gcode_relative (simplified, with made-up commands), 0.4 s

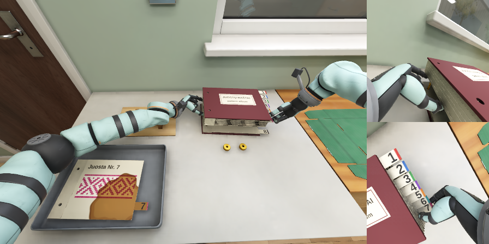R 585 -333 64, -13 87 -48, 12 -47 -88, 6, tips 13 26 105, 13 52 105, 5 37 63. L 673 -99 46, -1 -90 -43, -100 4 -5, 47, tips 15 1 104, 13 -81 106, 5 -37 62. Base. Head -2 31. Camera 249 -5 454, 64 -2 -77, -3 -100 1

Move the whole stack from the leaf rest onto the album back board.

T1 G91 G1 X1.0 Y0.1 Z-8.8 A-0.4 B-0.4 C0.0 S4.6
T1 M100 (index) -0.1 0.4 -0.9
T2 G91 G1 X-0.7 Y-1.3 Z-9.2 A0.8 B-0.2 C0.0 S45.7
